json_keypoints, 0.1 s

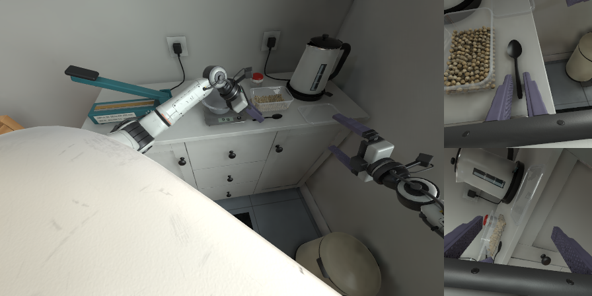R 678 -55 43, 69 67 -26, 0 -36 -93, 128. L 633 216 17, 49 -49 -72, -71 -71 0, 20. Camera 131 44 458, 50 36 -79, 58 -81 0
{"right": {"points": [595.2, -135.4, 74.7, 678.0, -27.7, 112.5, 678.4, -81.4, -25.5]}, "left": {"points": [573.9, 274.5, 103.4, 618.6, 201.4, 17.0, 647.0, 229.9, 17.0]}}

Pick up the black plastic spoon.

{"right": {"points": [595.5, -135.4, 74.5, 678.2, -27.6, 112.3, 678.6, -81.3, -25.7]}, "left": {"points": [574.5, 273.9, 102.3, 626.3, 207.8, 15.9, 640.5, 222.1, 15.9]}}
